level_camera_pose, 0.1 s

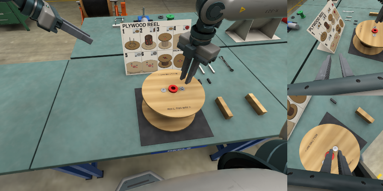R 174 377 381, 0 100 0, 56 0 -83, 18. L -233 278 518, 57 74 36, 54 0 -84, 29. Base. Camera 1449, 0 79 61, 100 0 0
R543594345500600500556500417018 L442570379557574536554500416029 B500500500

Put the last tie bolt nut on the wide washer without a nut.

R543594345500600500557500418018 L441570379 B499496500
